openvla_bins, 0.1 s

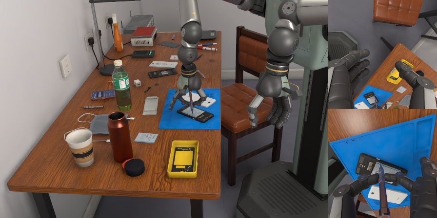R 112 -15 1431, 11 81 57, -96 -7 29, 5, tips 0 -13 129, 23 81 144, 0 10 131, -23 81 144. L 289 35 1012, -8 90 42, -91 10 -40, 52, tips 0 36 145, 23 -34 146, 0 -34 146, -23 -34 146. Base. Camera 770, -8 -87 -49

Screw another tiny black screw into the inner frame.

128 128 128 127 122 124 0 128 128 128 128 128 128 128 128 128 128 128 128 128 128 128 128 128 128 106 128 128 128 128 128 128 128 128 128 128 128 128 128 128 128
